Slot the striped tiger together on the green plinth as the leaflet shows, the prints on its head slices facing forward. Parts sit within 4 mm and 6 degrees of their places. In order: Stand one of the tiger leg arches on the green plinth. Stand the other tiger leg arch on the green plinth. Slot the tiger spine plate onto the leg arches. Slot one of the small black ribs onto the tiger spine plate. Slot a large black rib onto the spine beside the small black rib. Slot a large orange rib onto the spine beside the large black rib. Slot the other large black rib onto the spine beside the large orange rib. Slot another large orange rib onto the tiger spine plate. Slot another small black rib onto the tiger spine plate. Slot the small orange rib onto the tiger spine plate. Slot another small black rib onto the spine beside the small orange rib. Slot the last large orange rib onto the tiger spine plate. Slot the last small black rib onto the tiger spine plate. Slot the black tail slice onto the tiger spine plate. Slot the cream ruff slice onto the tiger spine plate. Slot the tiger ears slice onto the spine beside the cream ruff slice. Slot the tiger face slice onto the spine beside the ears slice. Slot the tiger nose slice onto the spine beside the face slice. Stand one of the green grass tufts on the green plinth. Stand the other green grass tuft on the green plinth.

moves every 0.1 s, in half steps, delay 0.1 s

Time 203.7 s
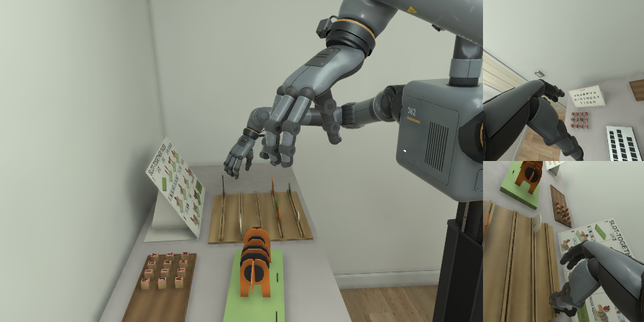C520 R488635588487598518438506422061t517508624i527585625m506585624r484586621e597584594 L521540373499600500583501556096t517513622i529394623m506393625r482393621e616526352

L492506494 B530501517
R509496502 L509496502 B514500508
hold
hold
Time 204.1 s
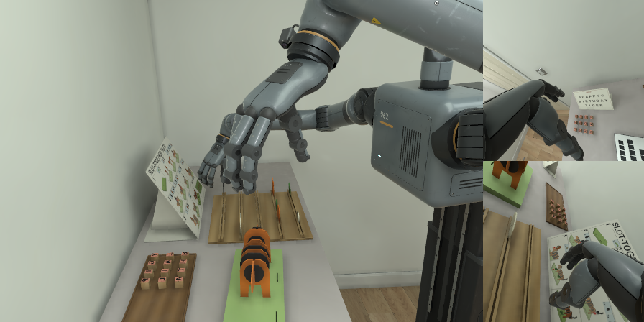C520 R468637577488598518442508419061t517508624i527585625m506585624r484586621e577584589 L509543363501600501580498560096t517513622i529394623m506393625r482393621e610526348

hold
hold
hold
hold
